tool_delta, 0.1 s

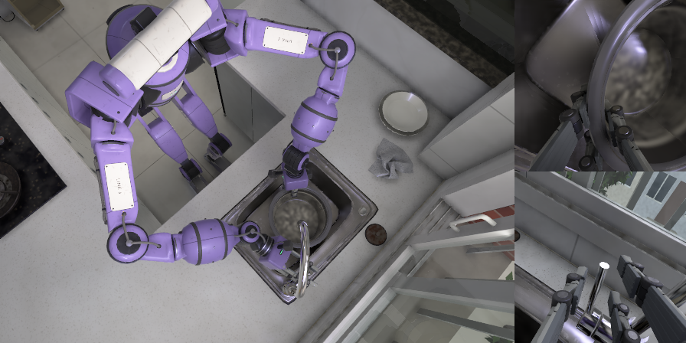R 164 1049 -18, 80 34 -49, -45 -18 -87, 37. L 138 1185 285, 6 97 -24, 15 -25 -96, 10. Camera 1984, 0 95 30, 100 0 0

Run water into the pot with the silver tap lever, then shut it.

R501499499500500500463 L500500499499500500490
